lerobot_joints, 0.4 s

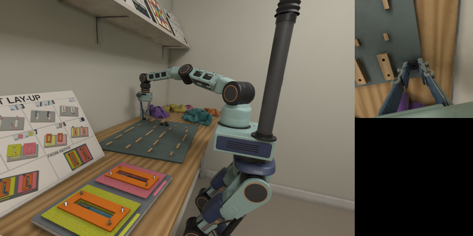R joints 38 75 44 35 -43 78 -113, 657 -305 34, 1 0 -100, 99 16 1, 23. Torso joints 335. Base. Camera 47 845 359, 29 -93 -24, -95 -31 6
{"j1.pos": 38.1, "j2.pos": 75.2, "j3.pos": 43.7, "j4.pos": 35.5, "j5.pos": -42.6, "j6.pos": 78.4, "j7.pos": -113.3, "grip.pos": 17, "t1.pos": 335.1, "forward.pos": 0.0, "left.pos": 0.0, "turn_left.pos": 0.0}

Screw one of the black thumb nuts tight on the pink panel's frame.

{"j1.pos": 38.0, "j2.pos": 74.9, "j3.pos": 43.7, "j4.pos": 35.4, "j5.pos": -42.5, "j6.pos": 78.7, "j7.pos": -113.4, "grip.pos": 12, "t1.pos": 335.2, "forward.pos": 0.1, "left.pos": 0.0, "turn_left.pos": 0.0}
